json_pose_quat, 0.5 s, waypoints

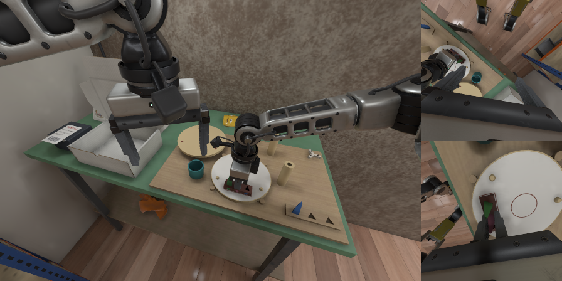R 401 -167 54, 0 0 -100, 87 -49 0, 13. L 341 10 282, 0 0 -100, 0 100 0, 110. Base. Camera 123 -18 482, 75 -16 -64, -21 -98 0
{"right": {"position": [0.401, -0.167, 0.054], "rotation": [0.000, -0.864, -0.503, 0.002], "gripper": 0.013}, "left": {"position": [0.341, 0.010, 0.282], "rotation": [0.000, 0.000, -1.000, 0.000], "gripper": 0.110}, "base": [0.000, 0.000, 0.000]}

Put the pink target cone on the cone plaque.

{"right": {"position": [0.401, -0.167, 0.056], "rotation": [0.000, -0.864, -0.504, -0.001], "gripper": 0.036}, "left": {"position": [0.341, 0.009, 0.282]}}
